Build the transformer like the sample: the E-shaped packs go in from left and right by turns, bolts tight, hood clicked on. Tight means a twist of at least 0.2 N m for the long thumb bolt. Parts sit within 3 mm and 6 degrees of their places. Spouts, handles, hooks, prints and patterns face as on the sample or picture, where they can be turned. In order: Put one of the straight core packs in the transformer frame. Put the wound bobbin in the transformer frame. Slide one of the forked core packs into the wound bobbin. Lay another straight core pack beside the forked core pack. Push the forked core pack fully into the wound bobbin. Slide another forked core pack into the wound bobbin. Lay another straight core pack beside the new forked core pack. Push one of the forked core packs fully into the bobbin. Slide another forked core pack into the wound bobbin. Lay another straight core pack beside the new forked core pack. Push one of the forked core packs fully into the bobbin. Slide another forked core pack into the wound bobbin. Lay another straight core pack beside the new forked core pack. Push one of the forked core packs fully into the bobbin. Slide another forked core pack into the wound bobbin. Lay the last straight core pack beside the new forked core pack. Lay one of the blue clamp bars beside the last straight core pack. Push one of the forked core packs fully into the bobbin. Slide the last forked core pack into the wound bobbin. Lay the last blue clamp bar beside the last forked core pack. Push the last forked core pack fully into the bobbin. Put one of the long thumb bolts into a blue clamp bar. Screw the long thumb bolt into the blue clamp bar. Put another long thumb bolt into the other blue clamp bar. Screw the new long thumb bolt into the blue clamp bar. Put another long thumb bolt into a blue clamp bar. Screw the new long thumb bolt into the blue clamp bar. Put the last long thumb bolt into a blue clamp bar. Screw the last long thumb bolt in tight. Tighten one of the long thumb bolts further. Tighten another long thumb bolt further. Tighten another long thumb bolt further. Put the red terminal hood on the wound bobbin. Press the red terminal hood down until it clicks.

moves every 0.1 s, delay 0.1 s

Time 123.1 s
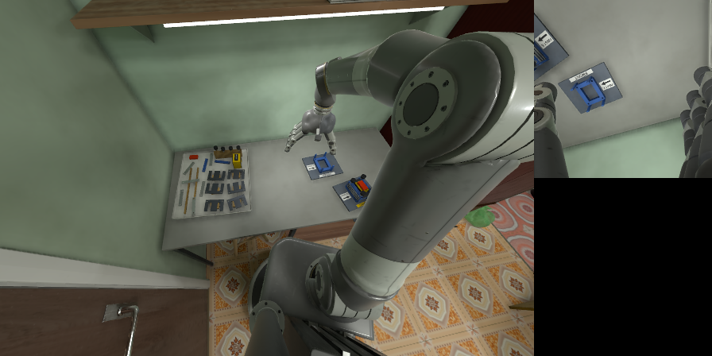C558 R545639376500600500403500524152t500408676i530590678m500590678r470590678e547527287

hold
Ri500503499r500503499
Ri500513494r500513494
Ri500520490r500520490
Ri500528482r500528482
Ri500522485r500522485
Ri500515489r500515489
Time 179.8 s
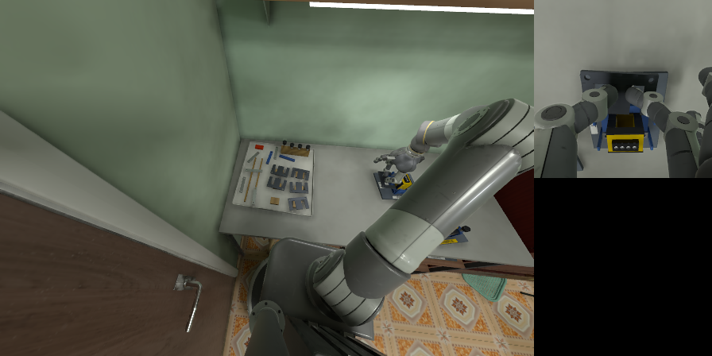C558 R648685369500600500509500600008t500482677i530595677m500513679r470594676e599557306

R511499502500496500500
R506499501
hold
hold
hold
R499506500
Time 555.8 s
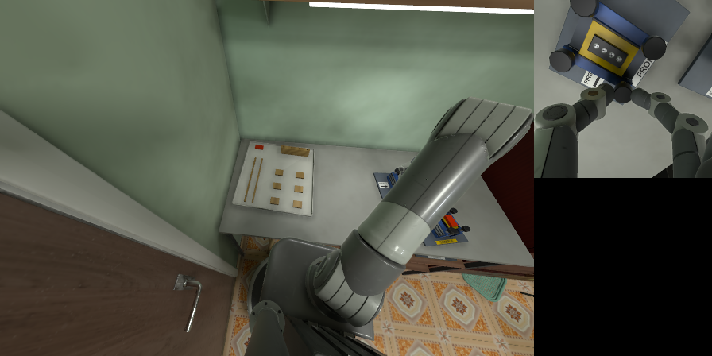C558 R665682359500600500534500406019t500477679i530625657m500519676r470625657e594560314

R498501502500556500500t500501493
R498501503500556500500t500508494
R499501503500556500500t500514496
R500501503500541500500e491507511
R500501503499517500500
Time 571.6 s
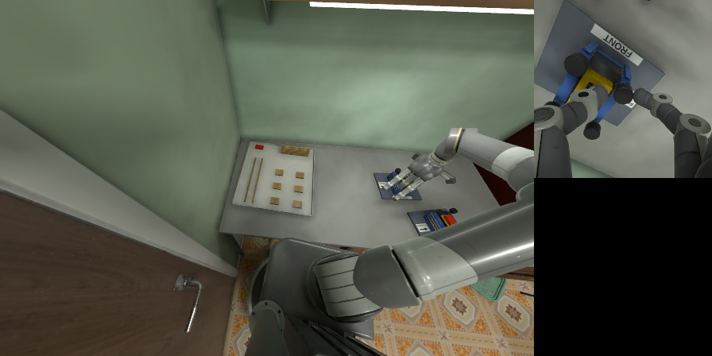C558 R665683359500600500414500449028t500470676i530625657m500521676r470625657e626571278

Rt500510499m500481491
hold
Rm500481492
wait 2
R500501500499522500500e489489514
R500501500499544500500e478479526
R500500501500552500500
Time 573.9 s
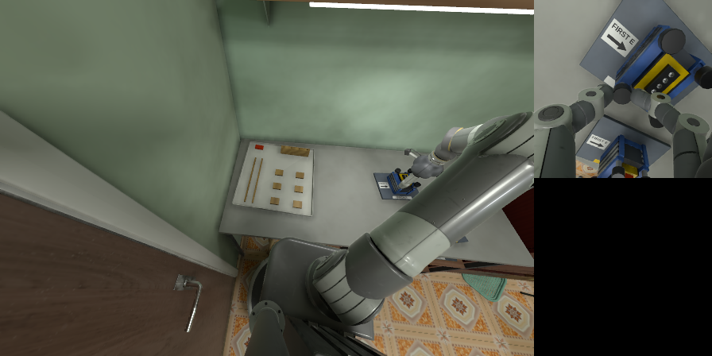C558 R665683359500600500588500547019t500477678i530625657m500519675r470625657e605560302

R499500498500553499500
R499500499499554500500
R498500499499556500500
R498500499500557500500
R498500499500556500500e488501512
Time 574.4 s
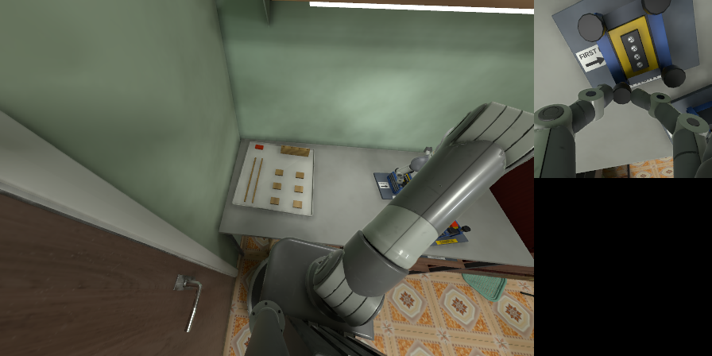C558 R665683359500600500584500446019t500477678i530625657m500519675r470625657e598560310

R498500500499556500500
R498500500499556500500
R498500500500556500500
R499500500500556499500
R499500500499556500500
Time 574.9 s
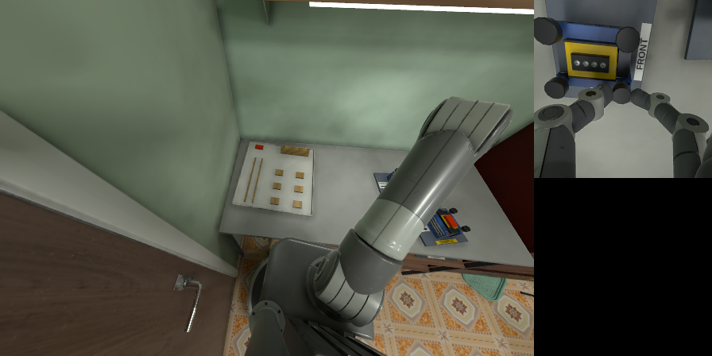C558 R665683359500600500490500400019t500476678i530625657m500518675r470625657e591562318

R499500501499556500500e488509515
R500500501500541500500
R500500500500517500500
hold
hold
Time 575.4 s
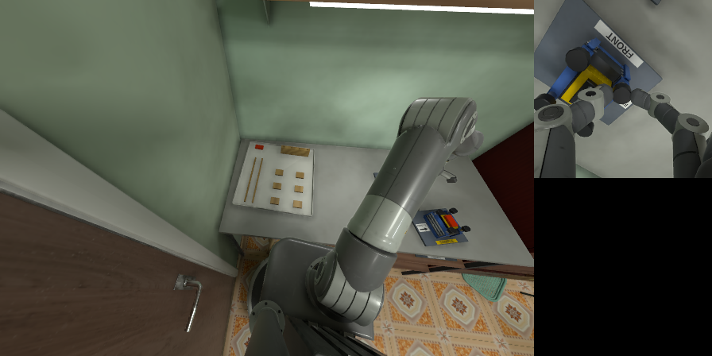C558 R665683359500600500421500439019t500476678i530625657m500518675r470625657e586565324

Rt500486499m500512499
Rt500481498m500509498
Rt500483497m500509497
Rt500479498m500510500
Rt500486500m500505502
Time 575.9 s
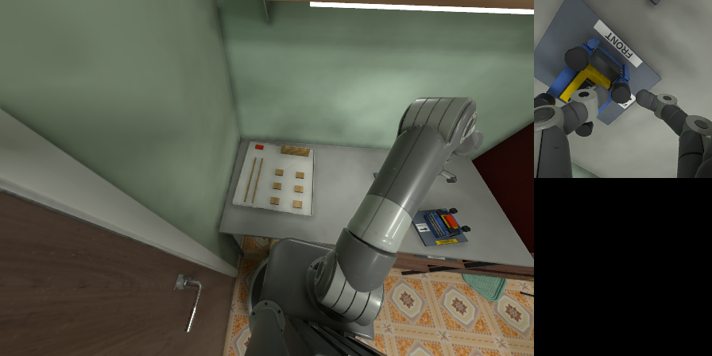C558 R665683359500600500421500438036t500467676i530625657m500526673r470625657e586565324

Rt500502501m500501504
Rt500513502
hold
hold
hold
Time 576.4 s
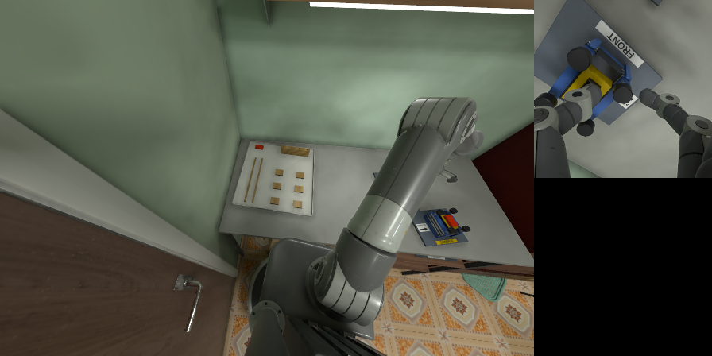C558 R665683359500600500421500438043t500464677i530625657m500530677r470625657e586565324

hold
hold
R499500500499478500500
R499498500499455500500
R500498500500448501500
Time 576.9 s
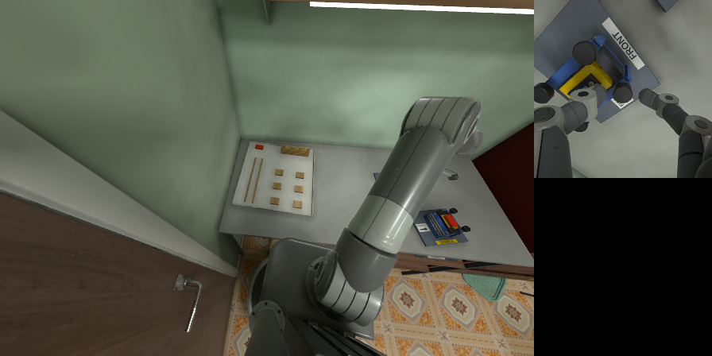C558 R664682359501600500438500421038t500468677i530625657m500529677r470625657e586564323

R500499500500448501500
R500501500500448501500m500499501
R500500500500448500500
R500500500501448500500
R499500500501448501500e514495483
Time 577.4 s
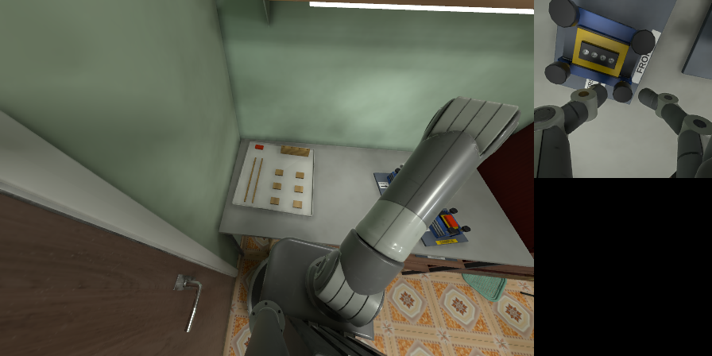C558 R665682359500600500535499406037t500469677i530625657m500529678r470625657e593561316

R500500499500449501500
R501499500500449500500
R500500500500448500500
R499500500500448500500
R500500500500448501500
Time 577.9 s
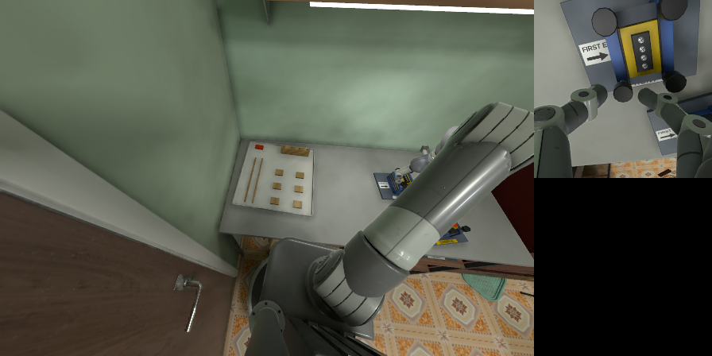C558 R665682359500600499598500480036t500469677i530625657m500529678r470625657e600559308

R500500500500448501500
R500500500501449500500e513500484
R500500500501449500500
R500499499500448500500
R499500500500448501500
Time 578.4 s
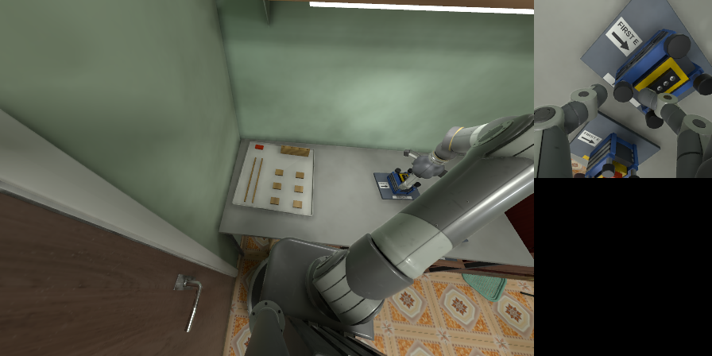C558 R665682359500600500569500573036t500469677i530625657m500529678r470625657e606559300

R499500500500449501500
R500501499500448500500
R500503500500448500500
R500504500500452500500
R500503500500471500500
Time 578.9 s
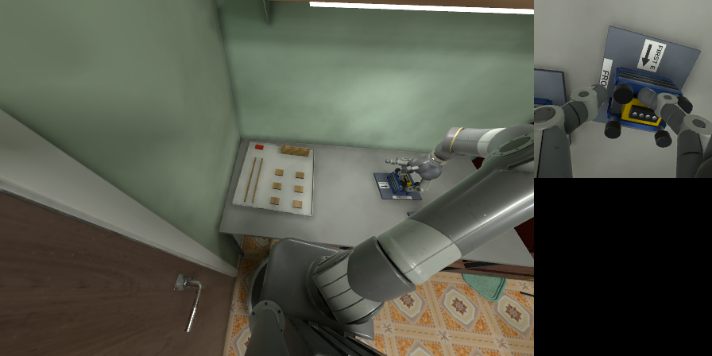C558 R664683359500600500475500597036t500469677i530625657m500529678r470625657e612561294

R500501500500491500500
hold
hold
Rt500512499m500489500
Rt500511499m500480493
Rt500509499m500480493
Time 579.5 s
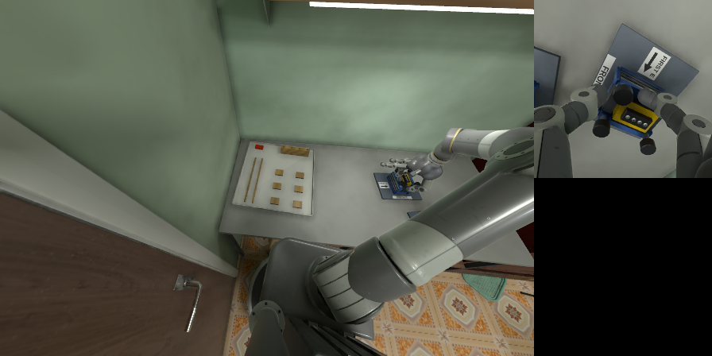C558 R664684359500600500459500591033t500471677i530625657m500527678r470625657e613562293

Rm500481492
Rt500506499m500481492
Rt500509498
Rt500512497
Rt500515495
Rt500517494
Rt500518493
hold
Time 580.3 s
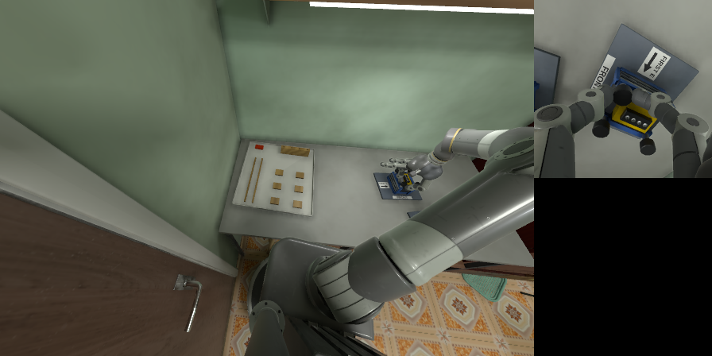C558 R664684359500600500459500591019t500478677i530625657m500520676r470625657e613562293

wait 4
R500498501
hold
hold
R500498501500522500500
R500498501500543500500e494497507
R500498501500549499500
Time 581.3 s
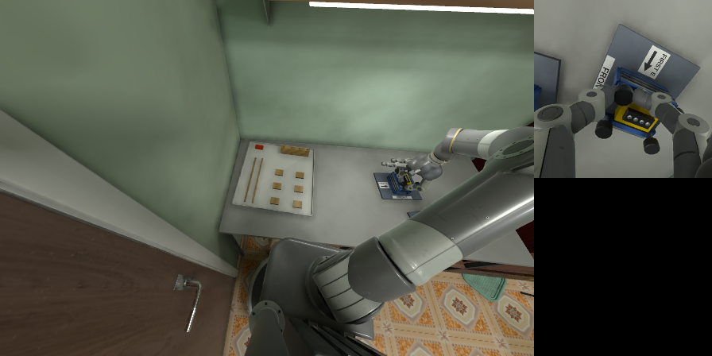C558 R664684359500600500473500596019t500479676i530625657m500520676r470625657e613562294

R501498501500551499500t500501500
R501498501500551500500t500502499
R501498501500550500500t500503498
R500499499500550500500t500508497
R500499499500550500500t500512495
